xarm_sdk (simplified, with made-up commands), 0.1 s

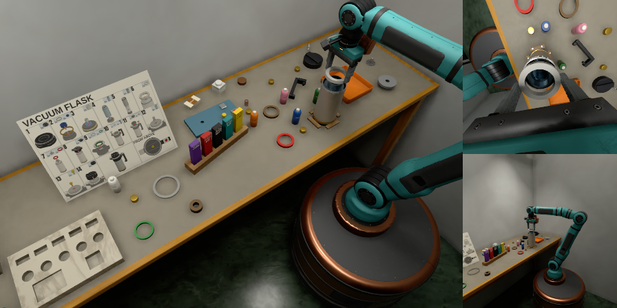R 365 77 233, 0 1 -100, 99 12 0, 78. Camera -294 839 1017, 53 -28 -80, -46 -89 1
arm.set_servo_cartesian([364.9, 77.3, 233.2, -180.0, -0.4, 96.9])
arm.set_gripper_position(601)

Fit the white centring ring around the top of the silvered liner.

arm.set_servo_cartesian([366.5, 72.4, 226.4, -180.1, 0.1, 96.9])
arm.set_gripper_position(570)
